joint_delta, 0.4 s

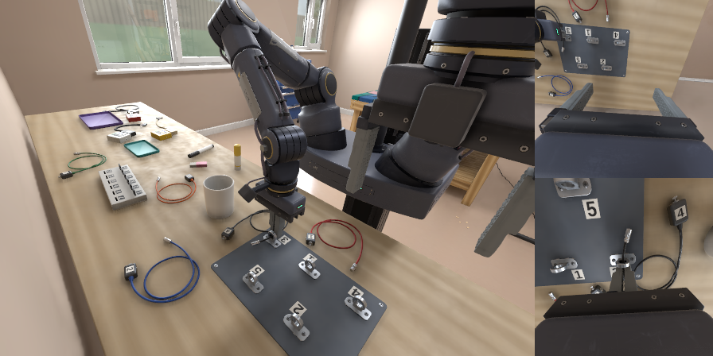R joints -3 63 30 100 -64 52 -105, 425 0 27, 0 0 -100, 1 -100 0, 2. L joints -4 26 0 78 -21 78 9, 514 249 292, 0 0 -100, 0 100 0, 110. Torso joints 541. Base. Camera 751 281 426, -61 -60 -51, -72 69 5

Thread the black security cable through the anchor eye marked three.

R498500499499500500502533 B500500500
